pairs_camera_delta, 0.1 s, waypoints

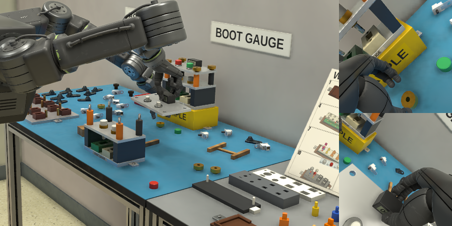R -7 -47 1597, -3 96 27, 84 -12 52, 19, tips 14 24 104, 20 56 105, 6 55 105, -8 35 48, -18 34 44. L -28 6 1876, -4 96 27, -81 12 -57, 42, tips 12 -12 104, 20 -66 105, 5 -67 106, -9 -33 55, -18 -33 50. Base. Camera 549, 4 -96 -27

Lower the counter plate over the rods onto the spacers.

R: position x=-99 y=-17 z=-26 rotation rx=-0.3 ry=-1.2 rz=+0.4 grip=-15 thumb thumb_x=+2 thumb_y=+30 thumb_z=-14 index index_x=-2 index_y=-16 index_z=-6 middle middle_x=-1 middle_y=-14 middle_z=-6 ring ring_x=+0 ring_y=+0 ring_z=+0 little little_x=+0 little_y=+0 little_z=+0 | L: position x=+0 y=+0 z=+0 grip=+1 thumb thumb_x=+0 thumb_y=+0 thumb_z=+0 index index_x=+0 index_y=+0 index_z=+0 ring ring_x=+0 ring_y=+0 ring_z=-1 little little_x=+1 little_y=+0 little_z=-1 | base forward=+0 left=+0 turn_left=+0.0
